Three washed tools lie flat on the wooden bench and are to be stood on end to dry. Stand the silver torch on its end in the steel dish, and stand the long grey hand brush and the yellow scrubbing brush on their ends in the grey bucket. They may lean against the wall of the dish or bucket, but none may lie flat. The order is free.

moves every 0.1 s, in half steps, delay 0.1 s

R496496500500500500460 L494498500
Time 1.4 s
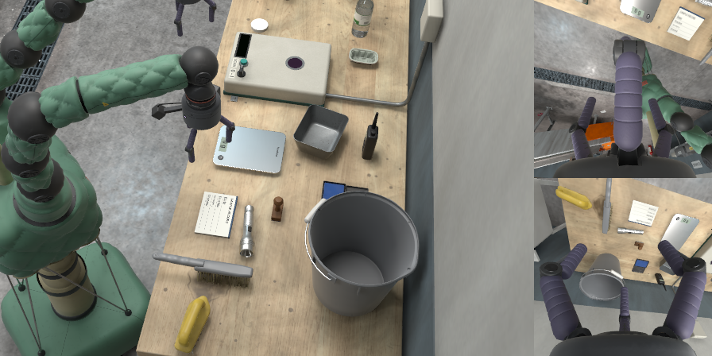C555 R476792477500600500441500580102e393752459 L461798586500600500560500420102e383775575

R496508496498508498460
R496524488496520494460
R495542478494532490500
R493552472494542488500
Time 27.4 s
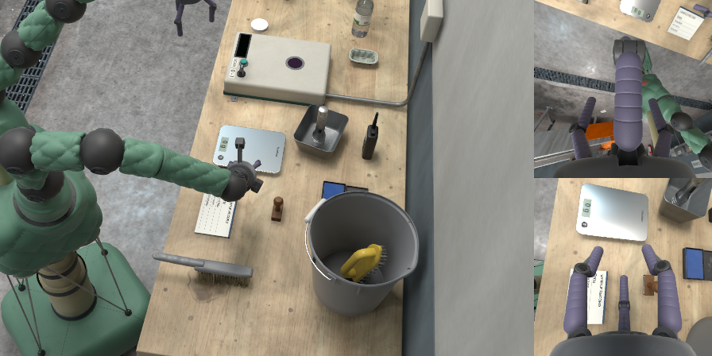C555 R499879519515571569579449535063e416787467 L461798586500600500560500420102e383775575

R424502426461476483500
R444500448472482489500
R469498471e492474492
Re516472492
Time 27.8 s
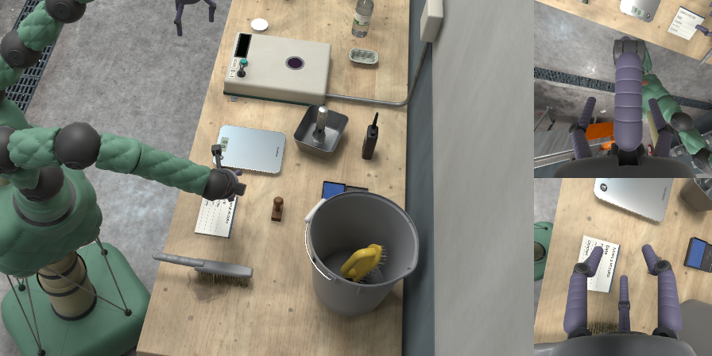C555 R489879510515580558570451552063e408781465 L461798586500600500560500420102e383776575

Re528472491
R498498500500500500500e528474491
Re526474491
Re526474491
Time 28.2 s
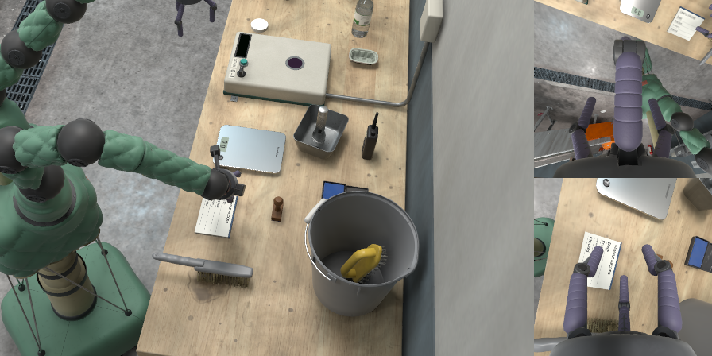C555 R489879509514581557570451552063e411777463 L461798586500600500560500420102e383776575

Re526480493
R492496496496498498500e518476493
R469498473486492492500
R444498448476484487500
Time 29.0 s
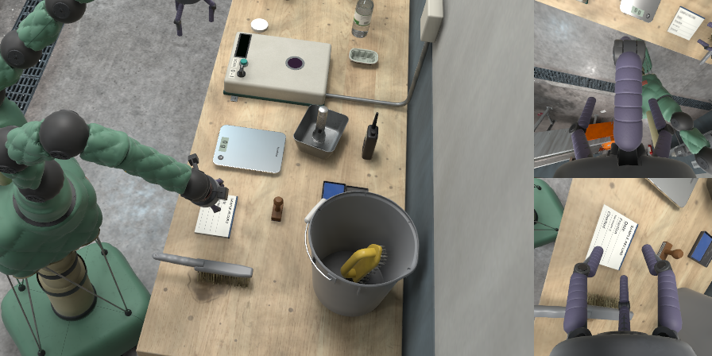C555 R475880496518590540555457571063e401765460 L461798586500600500560500420102e383776575

R422500420461478481500
R422500420461478483500
R422502420461476483500
R424504422461476483500
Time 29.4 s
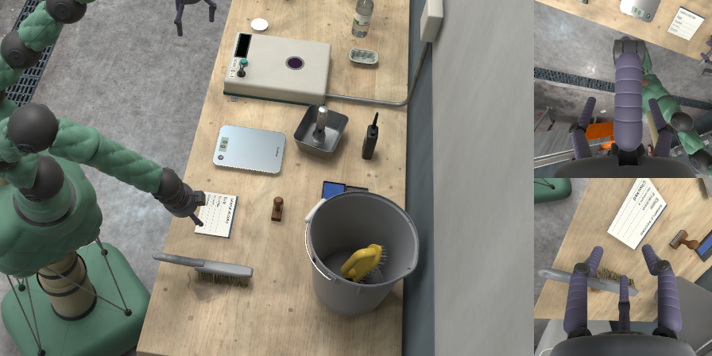C555 R462881482524594523541469586063e386761460 L461798586500600500560500420102e383776575

R424506422461476481500
R426510422461478481500
R428512424463478481500
R434518430463480483500
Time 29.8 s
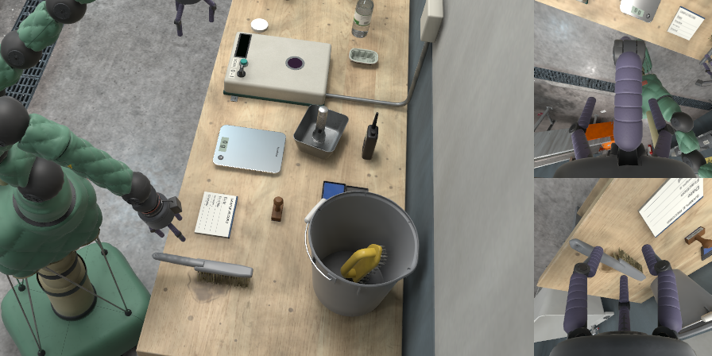C555 R451882471532595508527483595063e375759462 L461798586500600500560500420102e383776575

R448524438470482485500
R463530451476486489500
R479522469484490492500
R490510484
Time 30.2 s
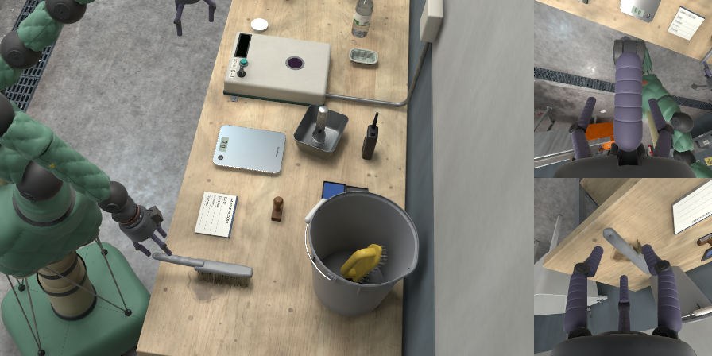C555 R443888461540591495515498599063e365763469 L461798586500600500560500420102e383776575

hold
hold
hold
hold
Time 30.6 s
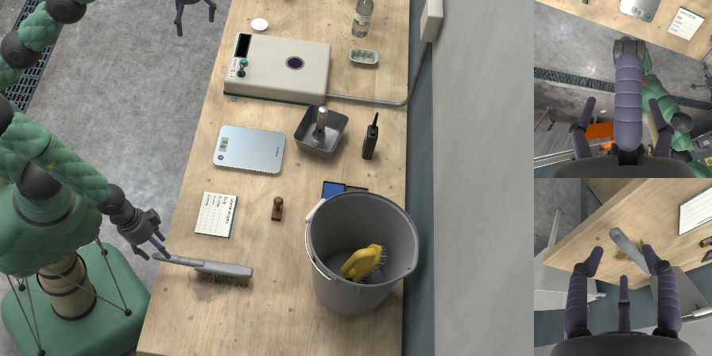C555 R443888460541591494515500599063e364763469 L461798586500600500560500420102e383776575

hold
Re512494494
hold
Re520488489
R500504498
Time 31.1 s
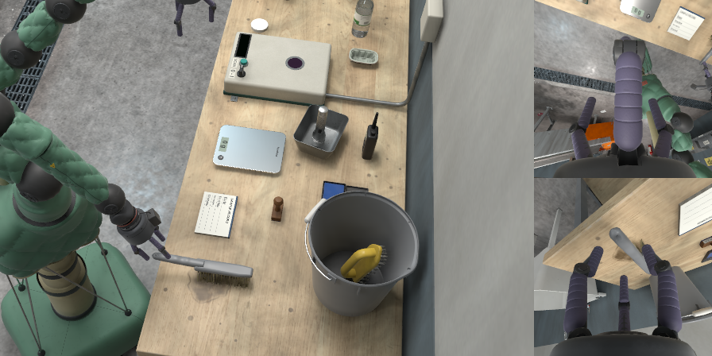C555 R443888460541591494515500599063e366762468 L461798586500600500560500420102e383776575

R512534496
R526562493
R530574495
R526566495
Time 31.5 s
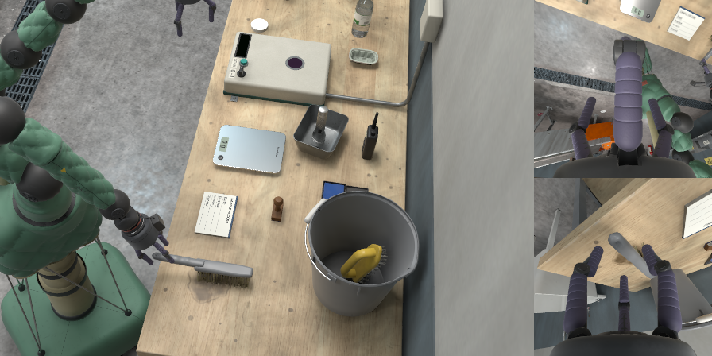C555 R446895459540591494515500599063e370766468 L461798586500600500560500420102e383776575

R516540498
hold
hold
R496496500500500500460
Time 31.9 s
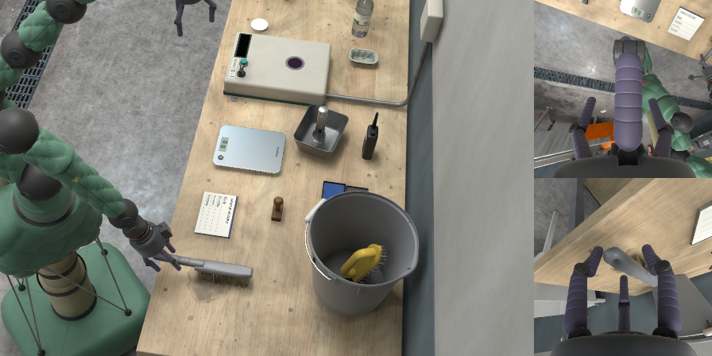C555 R449902459540591494515500599063e375774468 L461798586500600500560500420102e383776575

R496498500500500500460
R496498500500500500460
hold
hold
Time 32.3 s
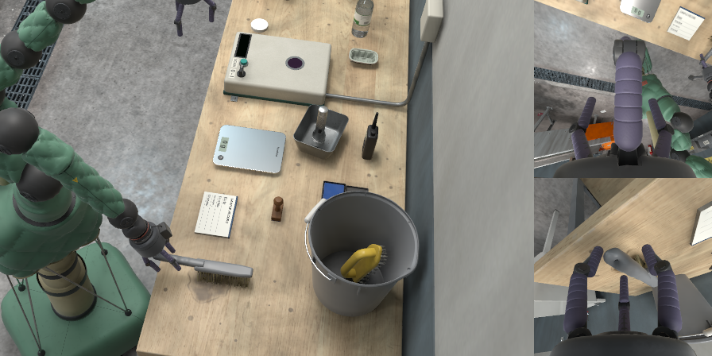C555 R449902459540591494515500599056e375774468 L461798586500600500560500420102e383776575

R498496500500500500464
hold
hold
hold
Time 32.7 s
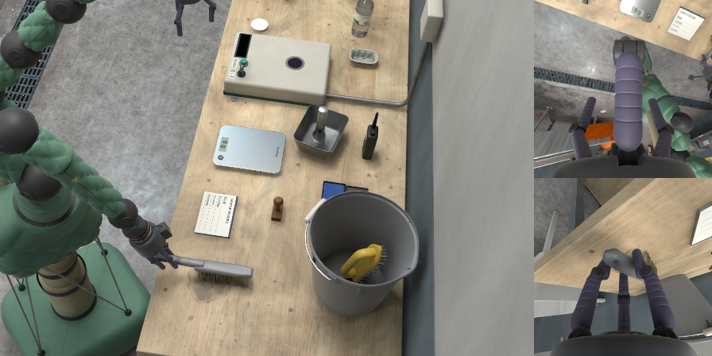C555 R449902459540591494515500599033e375774468 L461798586500600500560500420102e383776575

hold
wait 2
R506462500494496500500
R516428498488492502500
R532390495480484501500
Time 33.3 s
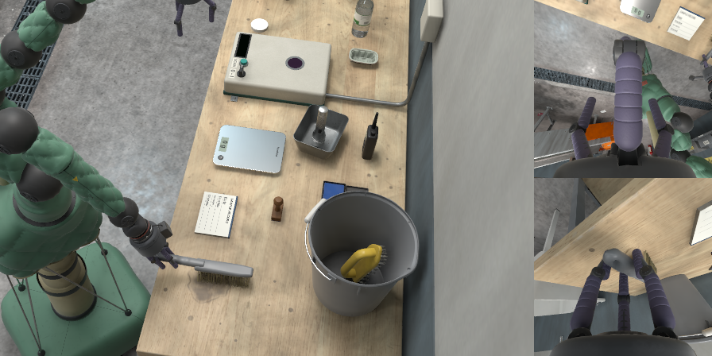C555 R450898459539592492513503599033e374772467 L461798586500600500560500420102e383776575

R542372495474478501500
R548364495470474501500
R552362494468472501500
R552364494466472499500
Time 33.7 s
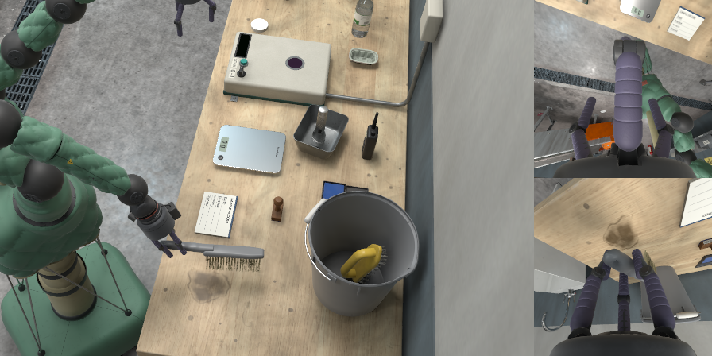C555 R458876458539591483498519598033e368764464 L461798586500600500560500420102e383776575

R552362492466470499500
R550362491468470499500
R550362489468468499500
R550364489470468499500
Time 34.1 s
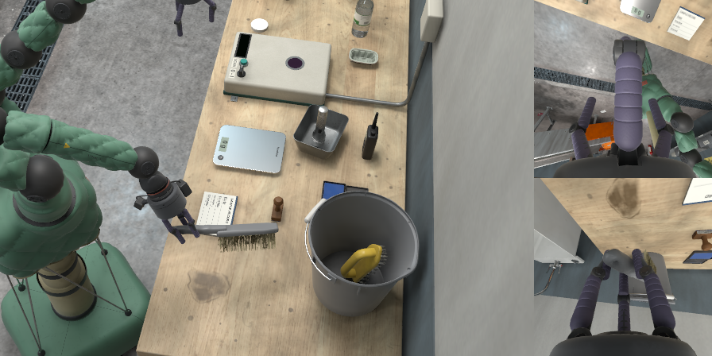C555 R467854456541587473480538591033e364761460 L461798586500600500560500420102e383776575

R554366488468468499500
R558368486468470499500
R562372484468470499500
R567374482468470501500
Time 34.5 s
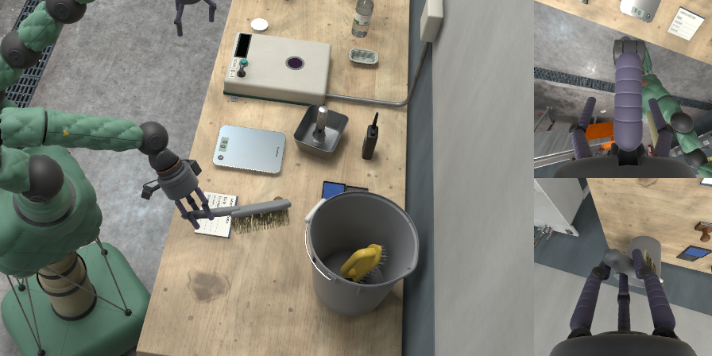C555 R477832454546582465464553576033e366759457 L461798586500600500560500420102e383776575

R573378480466470501500
R581386478464472503500
R587394475464472505500
R593408473462472507500
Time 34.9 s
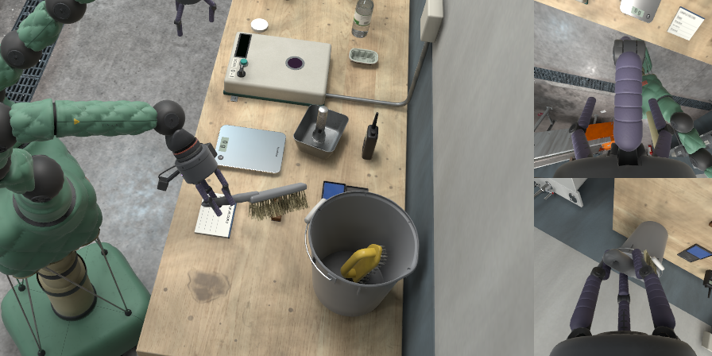C555 R491812450549576457449565556033e376757456 L461798586500600500560500420102e383776575

R593424471464474509500
R587446473466478509500
R573464478472482509500
R548478485480488505500
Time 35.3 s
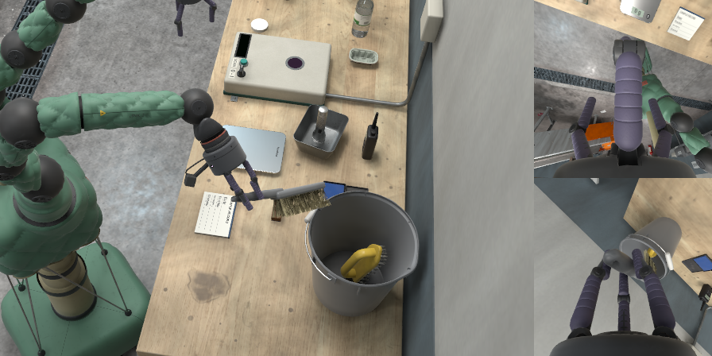C555 R507803445550570450437570535033e390756459 L461798586500600500560500420102e383776575

hold
R502492498
hold
hold
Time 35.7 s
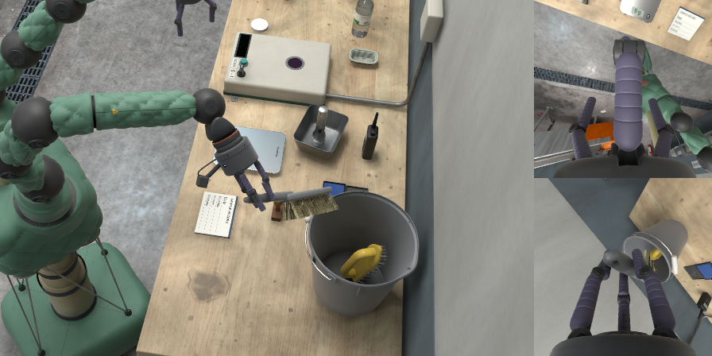C555 R510801444551568448436571530033e393757460 L461798586500600500560500420102e383775575

R496496502502500498500
R512502498498496500500
R536508493488488506500
R562516488478482515500
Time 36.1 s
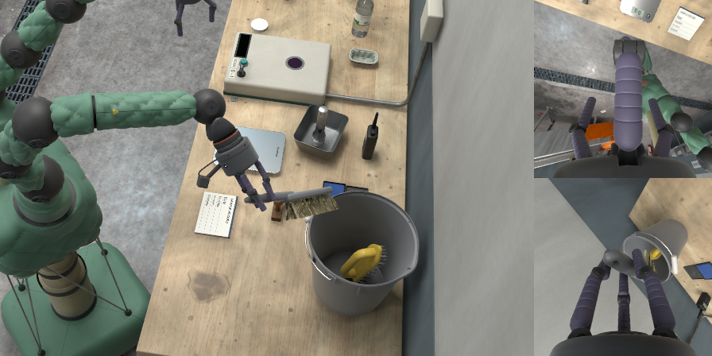C555 R512802444551568447434570527033e395757460 L461798586500600500560500420102e383776575

R582524488471478521500
R590528485469476521500
R592532483467474521500
R588530483467474521500
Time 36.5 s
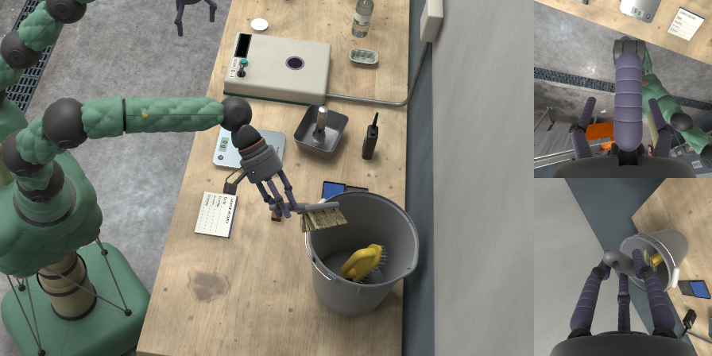C555 R526807442549566443423564508033e407760463 L461798586500600500560500420102e383776575

R586532483467474523500
R584536484467474523500
R583542482465474523500
R582546484465474523500
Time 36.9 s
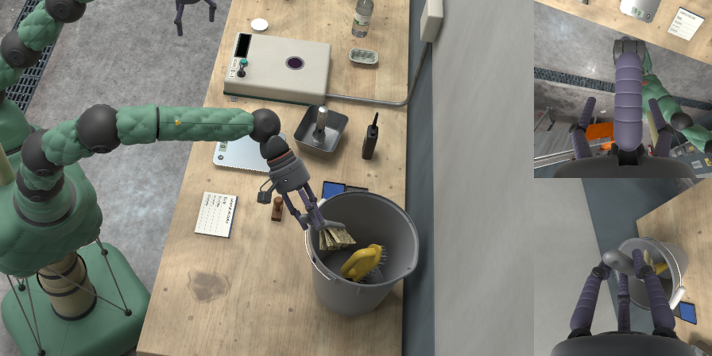C555 R543815438549561437415549481033e426770466 L461798586500600500560500420102e383775575

R580550484465476523500
R580552488465476521500
R580556492465474521500
R582562500467472523500
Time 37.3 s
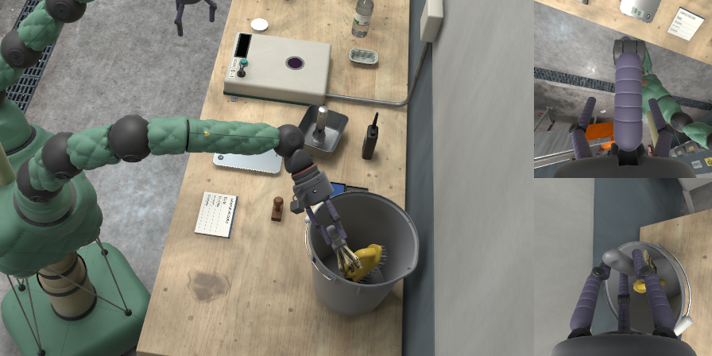C555 R558825436550554432413530461033e440782470 L461798586500600500560500420102e383775575

R584570507469472523500
R582582516473472523500
R579594520479472521500
R565598520487474518500
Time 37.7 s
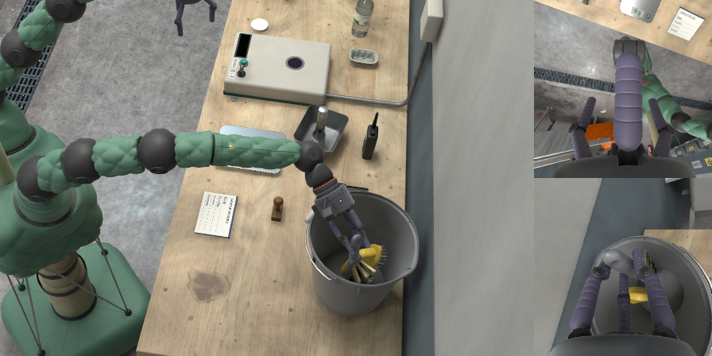C555 R573839437553550431418509444033e453799473 L461798586500600500560500420102e382775575

R551592517494478516500
R534576511498484512500
R520558505
R508536504500494502500
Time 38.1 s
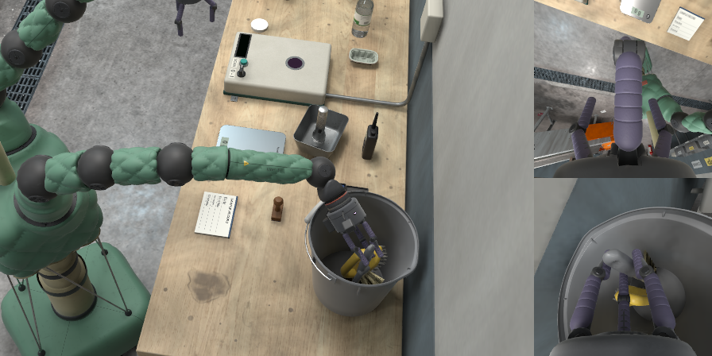C555 R581854439556553436424501435033e459812475 L461798586500600500560500420102e382775575

R500516502
R496502500
hold
hold
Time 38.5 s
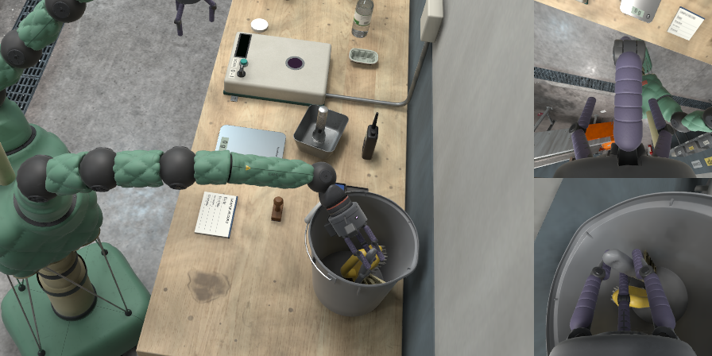C555 R582857439556553437425501434033e460814475 L461798586500600500560500420102e382775575

hold
R494500502498500502535
hold
R494500500
hold
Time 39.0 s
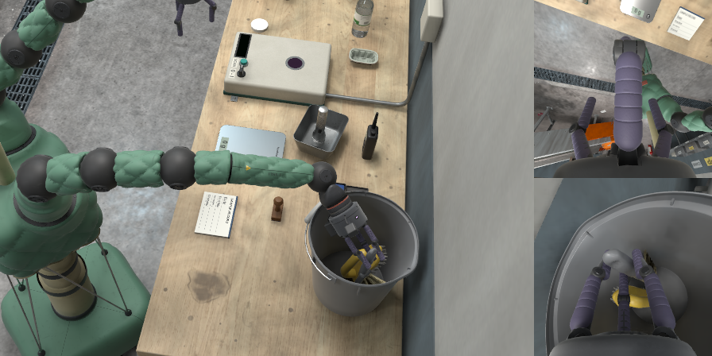C555 R582857439556553436425501434034e460815476 L461798586500600500560500420102e383775575

hold
hold
R490482506
R482464515
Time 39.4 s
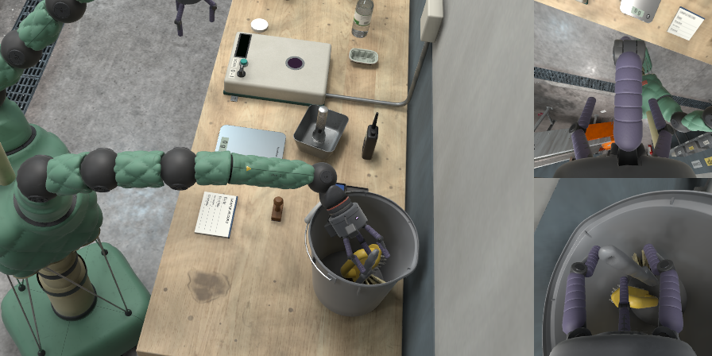C555 R582857439556553436425500434068e460815476 L461798586500600500560500420102e382775575

R473438525
R459418533
R451406537
R443400538
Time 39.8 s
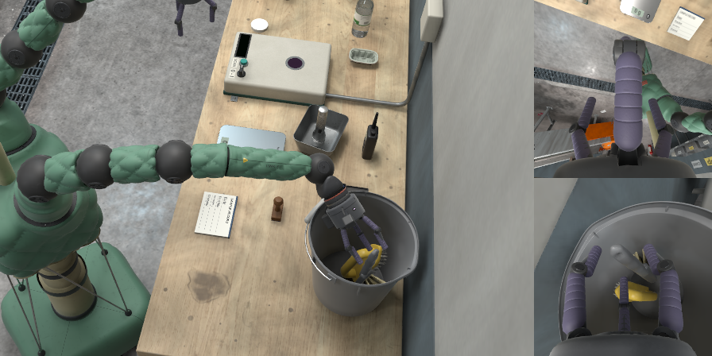C555 R578847443556553436425500434068e455802476 L461798586500600500560500420102e382775575

R439404538
R439406536
R443412534
R451422531
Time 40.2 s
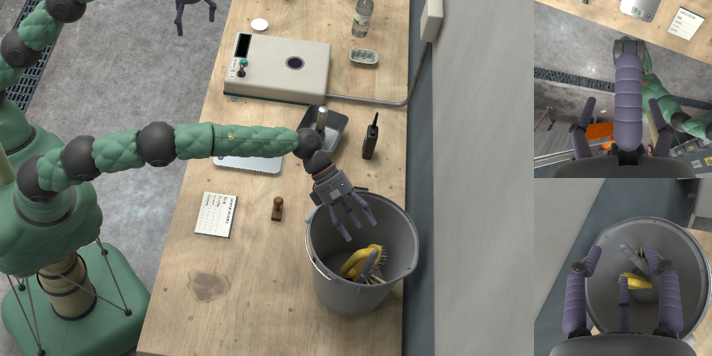C555 R568831450556553436425500434068e446787476 L461798586500600500560500420102e383775575

R463442523
R478466513
hold
hold
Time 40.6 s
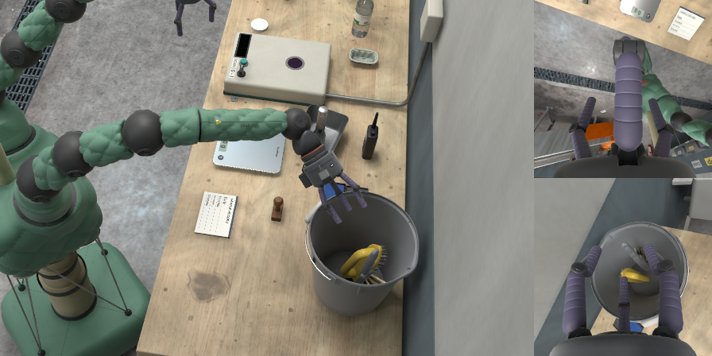C555 R563823453556553436425500434068e442782476 L461798586500600500560500420102e383775575

R496494500
hold
hold
hold
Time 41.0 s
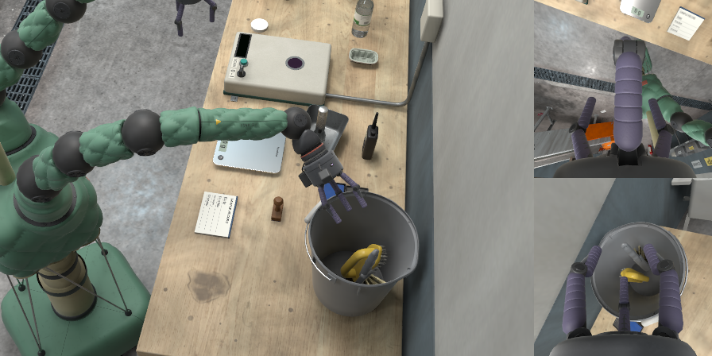C555 R563823453556553436425500434068e442782476 L461798586500600500560500420102e383775575

hold
R494496502
hold
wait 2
R496496500
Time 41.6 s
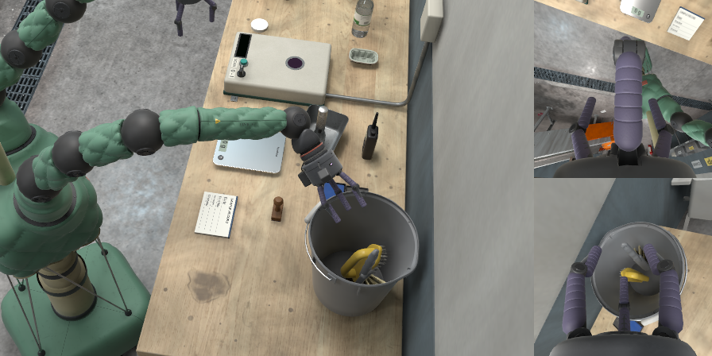C555 R562822453556553436425500434068e442782476 L461798586500600500560500420102e383775575

hold
hold
hold
hold
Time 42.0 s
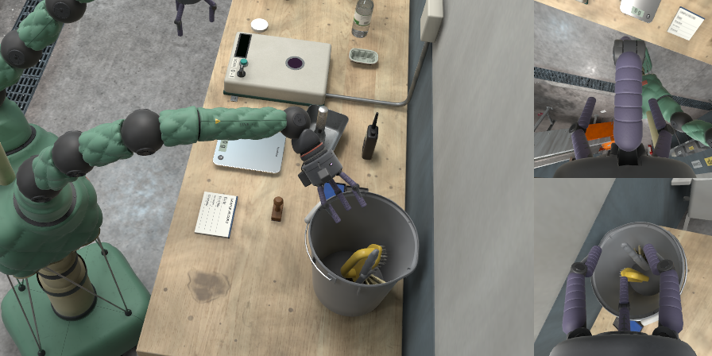C555 R562823453556553436425500434068e442782476 L461798586500600500560500420102e383775575

hold
hold
hold
hold
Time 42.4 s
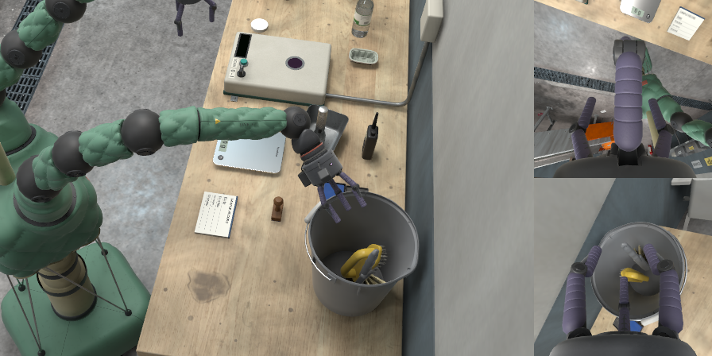C555 R562823453556553436425500434068e442782476 L461798586500600500560500420102e383775575

done
